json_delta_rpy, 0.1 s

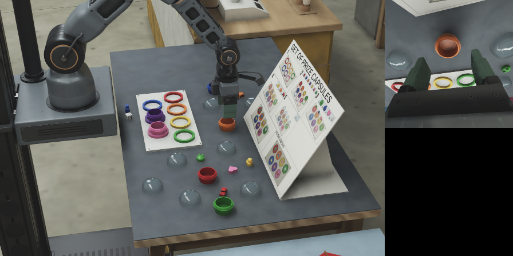R 522 -38 72, 1 0 -100, -1 -100 0, 72. Base. Camera 169 -1670 1084, 12 83 -55, 99 -16 -2

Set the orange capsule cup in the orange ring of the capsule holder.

{}
